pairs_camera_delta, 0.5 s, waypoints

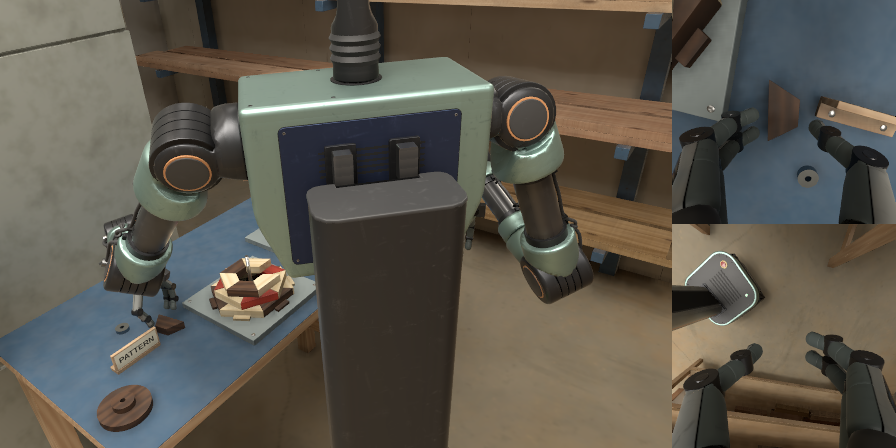R 301 64 1257, 5 86 50, 36 -49 80, 48, tips 0 -33 146, 12 32 147, -12 32 147. L -446 224 1324, 22 88 43, -41 48 -78, 55, tips 0 37 145, 12 -35 146, -12 -35 146. Base. Camera 883, -6 -86 -50

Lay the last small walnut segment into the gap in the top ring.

R: position x=+0 y=+0 z=+0 grip=+1 thumb thumb_x=+0 thumb_y=+1 thumb_z=+0 index index_x=+0 index_y=+0 index_z=+0 middle middle_x=+0 middle_y=+0 middle_z=+0 | L: position x=+3 y=+27 z=+16 rotation rx=+0.0 ry=+0.2 rz=+0.2 grip=-10 thumb thumb_x=+0 thumb_y=-6 thumb_z=+0 index index_x=+0 index_y=+5 index_z=+0 middle middle_x=+0 middle_y=+5 middle_z=+0
